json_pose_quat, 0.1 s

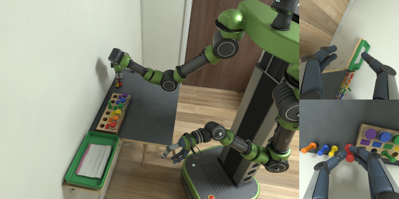R 573 -567 127, 0 0 -100, 24 97 0, 5, tips 0 -13 145, 12 8 146, -12 11 147. L 499 109 162, 71 0 -71, 71 0 71, 60, tips 0 39 145, 12 -38 146, -12 -38 147. Base. Camera 764 595 1045, -24 -68 -69, -95 33 0
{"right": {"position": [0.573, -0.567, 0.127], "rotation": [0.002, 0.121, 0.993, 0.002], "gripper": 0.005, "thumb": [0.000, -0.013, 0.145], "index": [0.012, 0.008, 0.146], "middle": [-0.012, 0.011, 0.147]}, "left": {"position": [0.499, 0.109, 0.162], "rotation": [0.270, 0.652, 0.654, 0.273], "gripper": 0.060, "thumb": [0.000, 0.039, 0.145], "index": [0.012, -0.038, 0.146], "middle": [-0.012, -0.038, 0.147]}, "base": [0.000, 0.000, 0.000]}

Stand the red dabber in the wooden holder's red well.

{"right": {"position": [0.600, -0.526, 0.146], "rotation": [0.004, 0.082, 0.997, 0.004], "gripper": 0.000, "thumb": [0.000, -0.007, 0.142], "index": [0.012, 0.003, 0.144], "middle": [-0.012, 0.005, 0.144]}}
